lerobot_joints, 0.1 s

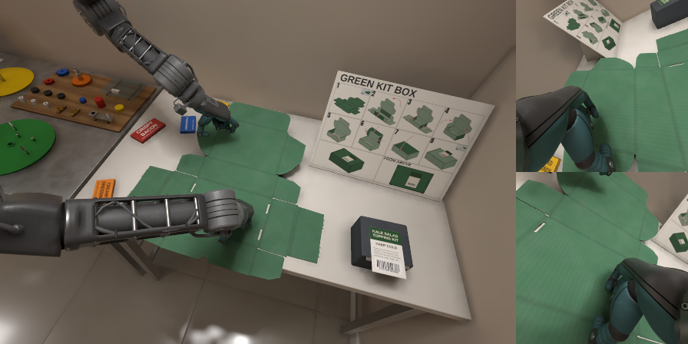R joints 38 8 -62 46 62 -48 -52, 519 -36 804, -4 -20 -98, 24 95 -21, 29, tips 16 16 107, 17 76 106, 6 43 74, -10 40 66. L joints -12 23 -27 111 -15 -74 68, 393 211 887, -5 -6 -100, -86 -51 7, 30, tips 15 -16 107, 16 -79 107, 6 -43 74, -10 -40 66. Torso joints 553. Base. Camera 617 -319 1455, -10 60 -79, 97 24 7
{"right_j1.pos": 38.1, "right_j2.pos": 7.9, "right_j3.pos": -62.3, "right_j4.pos": 46.2, "right_j5.pos": 61.6, "right_j6.pos": -48.3, "right_j7.pos": -51.5, "right_grip.pos": 30, "right_thumb_x.pos": 15.8, "right_thumb_y.pos": 16.0, "right_thumb_z.pos": 107.2, "right_index_x.pos": 16.5, "right_index_y.pos": 76.3, "right_index_z.pos": 106.1, "right_middle_x.pos": 6.2, "right_middle_y.pos": 43.3, "right_middle_z.pos": 74.4, "right_ring_x.pos": -9.8, "right_ring_y.pos": 40.3, "right_ring_z.pos": 66.0, "left_j1.pos": -12.1, "left_j2.pos": 22.8, "left_j3.pos": -26.9, "left_j4.pos": 110.9, "left_j5.pos": -15.5, "left_j6.pos": -73.8, "left_j7.pos": 67.9, "left_grip.pos": 32, "left_thumb_x.pos": 15.4, "left_thumb_y.pos": -15.7, "left_thumb_z.pos": 107.2, "left_index_x.pos": 15.8, "left_index_y.pos": -78.6, "left_index_z.pos": 107.3, "left_middle_x.pos": 6.1, "left_middle_y.pos": -43.4, "left_middle_z.pos": 74.2, "left_ring_x.pos": -10.1, "left_ring_y.pos": -40.2, "left_ring_z.pos": 65.7, "t1.pos": 552.8, "forward.pos": 0.0, "left.pos": 0.0, "turn_left.pos": 0.0}

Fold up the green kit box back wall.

{"right_j1.pos": 38.0, "right_j2.pos": 7.8, "right_j3.pos": -62.6, "right_j4.pos": 45.6, "right_j5.pos": 61.2, "right_j6.pos": -48.2, "right_j7.pos": -51.3, "right_grip.pos": 32, "right_thumb_x.pos": 15.6, "right_thumb_y.pos": 15.6, "right_thumb_z.pos": 106.5, "right_index_x.pos": 15.5, "right_index_y.pos": 80.3, "right_index_z.pos": 108.1, "right_middle_x.pos": 6.2, "right_middle_y.pos": 43.3, "right_middle_z.pos": 74.1, "right_ring_x.pos": -9.5, "right_ring_y.pos": 40.3, "right_ring_z.pos": 66.2, "left_j1.pos": -17.0, "left_j2.pos": 21.0, "left_j3.pos": -21.7, "left_j4.pos": 116.3, "left_j5.pos": -17.5, "left_j6.pos": -83.3, "left_j7.pos": 75.4, "left_grip.pos": 32, "left_thumb_x.pos": 15.4, "left_thumb_y.pos": -15.8, "left_thumb_z.pos": 107.2, "left_index_x.pos": 15.9, "left_index_y.pos": -78.6, "left_index_z.pos": 108.0, "left_middle_x.pos": 6.1, "left_middle_y.pos": -43.3, "left_middle_z.pos": 73.5, "left_ring_x.pos": -9.3, "left_ring_y.pos": -40.2, "left_ring_z.pos": 65.8, "t1.pos": 552.8, "forward.pos": 0.2, "left.pos": 0.0, "turn_left.pos": 0.0}
